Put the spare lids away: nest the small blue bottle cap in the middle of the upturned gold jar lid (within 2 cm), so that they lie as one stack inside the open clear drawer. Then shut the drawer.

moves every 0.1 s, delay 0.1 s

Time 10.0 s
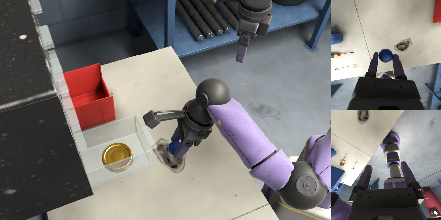C552 R548646409500600500539500592068e583611452 L507669359466594496487500599033e561641322

L496451494500493500500e485477508
L495451493500493500500e486470506
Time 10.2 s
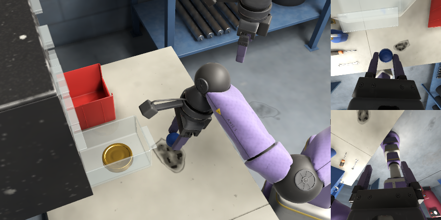C552 R548646409500600500539500592068e583611452 L506658357466594494482500598033e558636323

L494451492500493500500e488465505
L490454490500492501500e489466508
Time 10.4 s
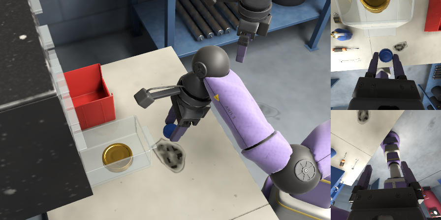C552 R548646409500600500539500592068e583611452 L504647355467594492477500597033e556629324

L484459486500491501500e489467512
L475472482500492501500e490473515
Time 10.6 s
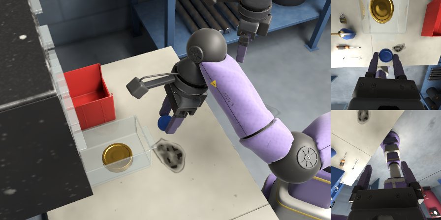C552 R548646409500600500539500592068e583611452 L500638352468594490470500596033e554621326

Re499501498 L469486480499493501500e490480520
L472497483499495501500
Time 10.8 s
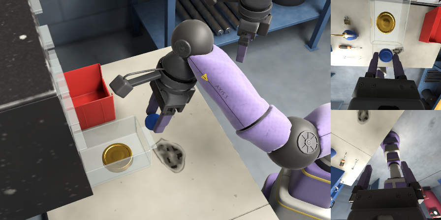C552 R548646409500600500539500592068e583610452 L493635348469594489465500594033e552617330

L479503488499497501500
L490503494
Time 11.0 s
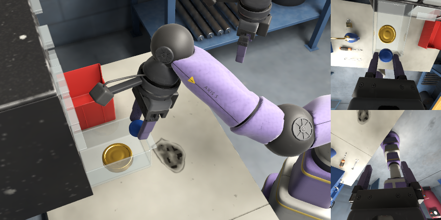C552 R548646409500600500539500592068e583611452 L487636345469594488463500593033e551615333

hold
L503500500500500501500
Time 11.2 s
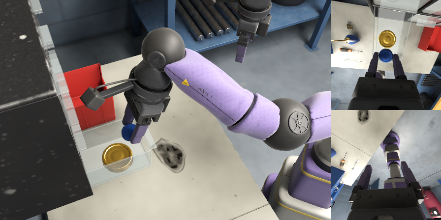C552 R548646409500600500539500592068e583611452 L486636344468594487463500593033e550615334

hold
L503500501
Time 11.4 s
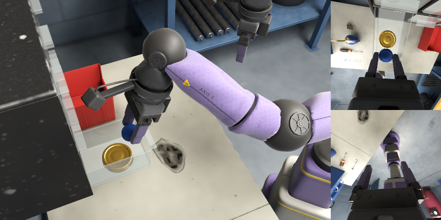C552 R548646409500600500539500592068e583611452 L486636344468594487462500593033e550615333

hold
hold
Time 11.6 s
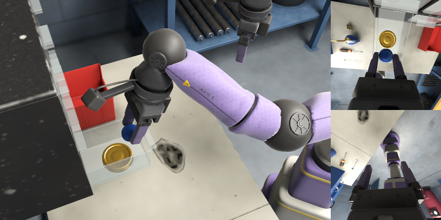C552 R548646409500600500539500592068e583611452 L486636344468594487463500593033e550615334

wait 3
L504500501
L505500501
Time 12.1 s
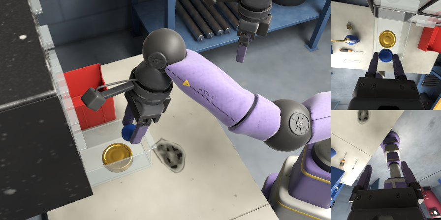C552 R548646409500600500539500592068e583611452 L486636344468594487463500593033e550615333

hold
hold
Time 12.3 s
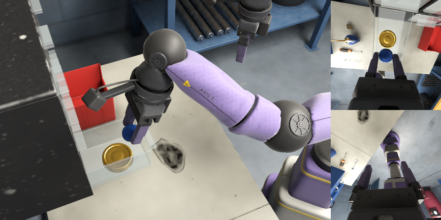C552 R548646409500600500539500592068e583611452 L487636344468594487462500593033e551615333

hold
L494506499
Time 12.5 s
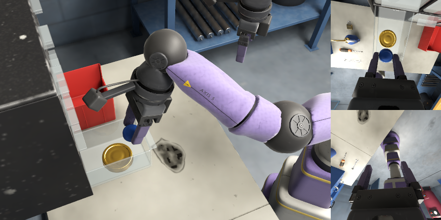C552 R548646409500600500539500592068e583611452 L487636344468594487462500593033e551615333

L487514498
L487522497
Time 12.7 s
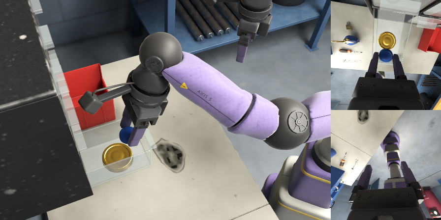C552 R548646409500600500539500592068e583611452 L483639343469594487463500593033e549615336

L490526497
L496523498
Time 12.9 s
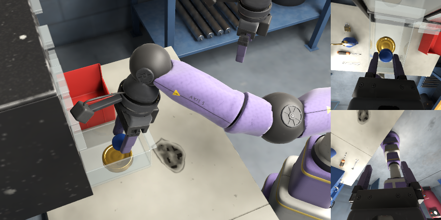C552 R548646409500600500539500592068e583611452 L480645343469594487462500593033e549617338

L501518499
L503512500
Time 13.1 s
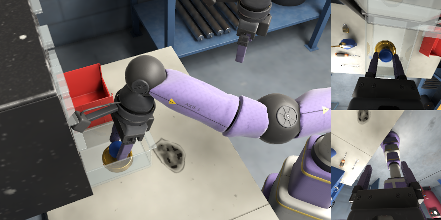C552 R548646409500600500539500592068e583611452 L479650342468594487463500593033e549619338

L504508501500500501510
L504504501500500500507
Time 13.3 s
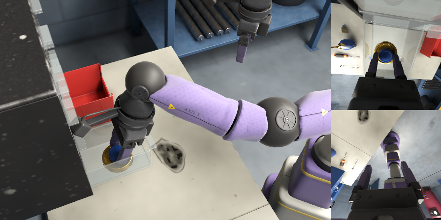C552 R548646409500600500539500592068e583611452 L479652342468594487463500593033e549620338

hold
hold
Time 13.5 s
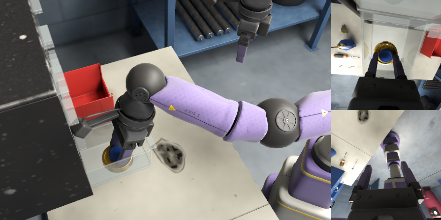C552 R548646409500600500539500592068e583611452 L479652342468594487463500593040e549620338

hold
hold
hold
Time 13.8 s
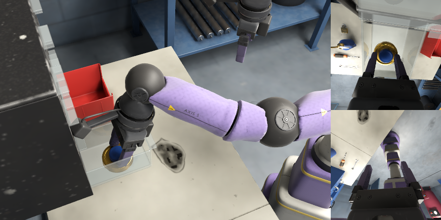C552 R548646409500600500539500592068e583611452 L479652342468594487463500593040e549620338

L505499501
hold
L505499501
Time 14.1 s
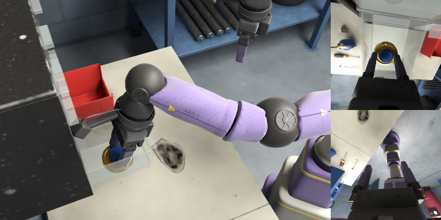C552 R548646409500600500539500592068e583611452 L479652342468594487463500593040e549620338

hold
hold
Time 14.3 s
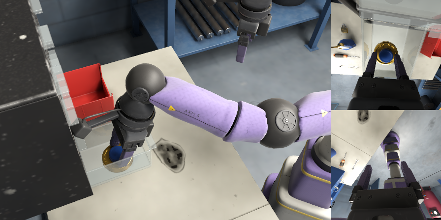C552 R548646409500600500539500592068e583611452 L479652342468594487463500593040e549620338

L507487502499500503500
L511474504498500505500
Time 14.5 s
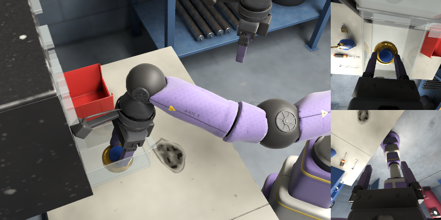C552 R548646409500600500539500592068e583611452 L479651342468594487463500593040e549620336

L517467506497500507500
L522466509497500508500
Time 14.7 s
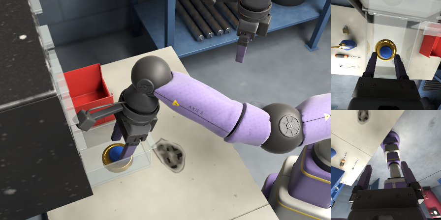C552 R548646409500600500539500592068e583611452 L481645343463592485463500593040e551619332

L530477513496500511500
L538491517494499514500e513508475
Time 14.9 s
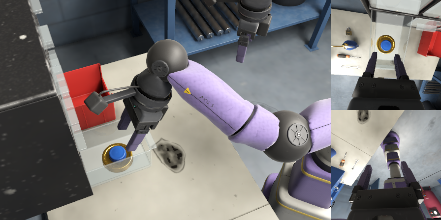C552 R548646409500600500539500592068e583611452 L486638345457588483462500593040e553620327

L539504517494500515500e514509477
L534514515494500514500e512510483
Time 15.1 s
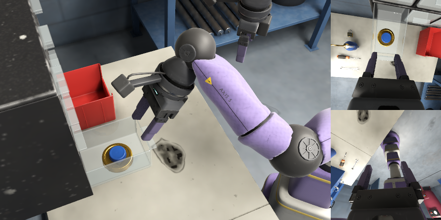C552 R548646409500600500539500592068e583611452 L495637349446582478462500592040e557622321

L522528510495500511500
L510538505497500508500
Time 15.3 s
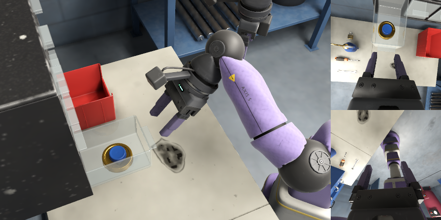C552 R549646409500600500539500592068e583611452 L501641352438574475462500593040e559625318

L499534500498500506500
L490524495498500504500
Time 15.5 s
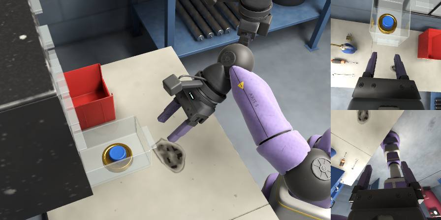C552 R548646409500600500539500592068e583611452 L502650352434570473462500592040e561628317

L485513493
L482504493
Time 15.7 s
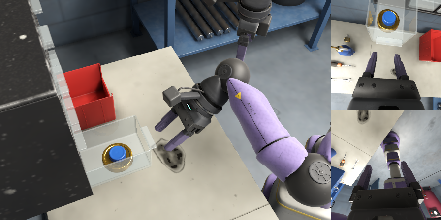C552 R548646409500600500539500592068e583611452 L498655350432568472462500592040e561629317

L481499492
L481498492
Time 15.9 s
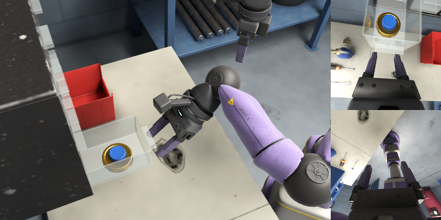C552 R548646409500600500539500592068e583611452 L494655349432568472462500592040e560629318

L477498490
L471498488
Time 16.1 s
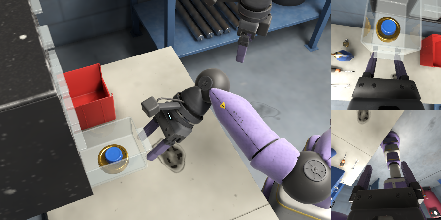C552 R548646409500600500539500592068e583611452 L489656347432568472462500592040e559629319

L468498487
L468497487
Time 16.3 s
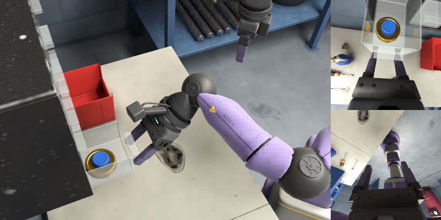C552 R548646409500600500539500592068e583611452 L481656344433568472462500592040e557629323

L471497488
L475497489
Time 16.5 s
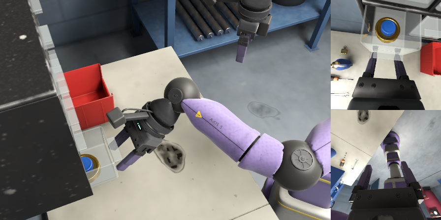C552 R548646409500600500539500592068e583611452 L474656341433569472462500592040e554629327

L482497492
L489497495
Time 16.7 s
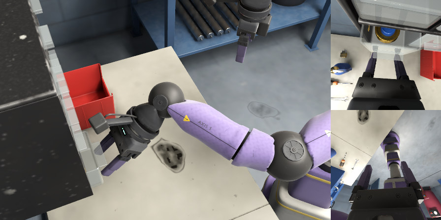C552 R548646409500600500539500592068e583611452 L468656338433569472462500592040e552628331

L494497497
L497498498
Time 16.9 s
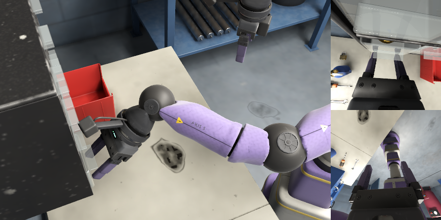C552 R548646409500600500539500592068e583611452 L465655337433568472462500592040e551628333

L500498500
L501498500
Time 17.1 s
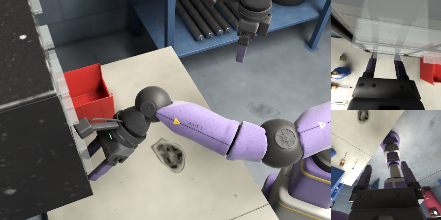C552 R549646409500600500539500592068e583611452 L464655337432568472462500593040e551628334

hold
hold
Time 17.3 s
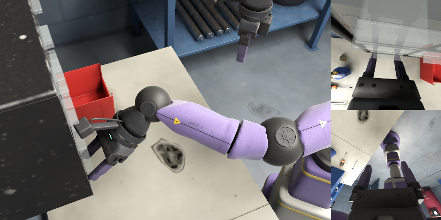C552 R549646409500600500539500592068e583611452 L464655337432568472462500593040e551628334

L513498506500500501528
L527498511
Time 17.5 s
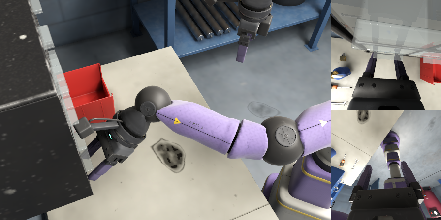C552 R548646409500600500539500592068e583611452 L465655337432568472462500593040e552628332

L537499514
L542499516e512500479
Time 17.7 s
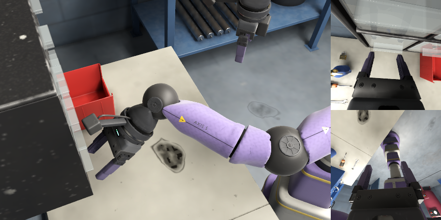C552 R548646409501600500539500592068e583611452 L471655340432568472462500593066e555630325

L537499515
L528500512
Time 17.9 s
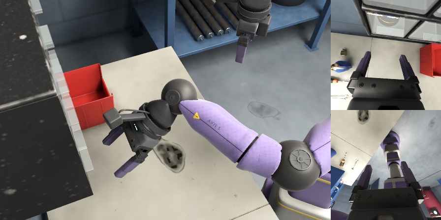C552 R548646409500600500539500592068e583611452 L480655343431567472462500593068e558629321

L515500507
hold
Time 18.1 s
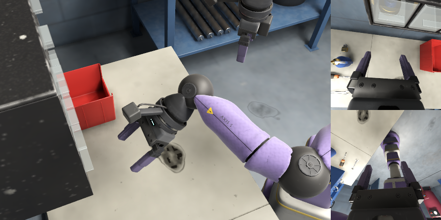C552 R549646409500600500539500592068e583611452 L485655345431567472462500593068e558629320

hold
L503499500
